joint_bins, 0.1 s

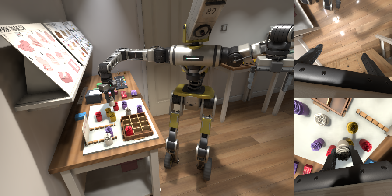R joints 88 92 -92 106 89 -87 117, 343 -471 135, 0 0 -100, 97 -23 0, 36. L joints -15 111 35 118 -63 96 -141, 330 331 303, 0 0 -100, 0 100 0, 110. Torso joints 407. Base. Camera 1065 116 597, -81 -37 -46, -38 92 -7

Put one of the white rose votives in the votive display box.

127 116 130 128 127 127 144 79 128 128 128 128 128 128 128 255 128 128 128 128
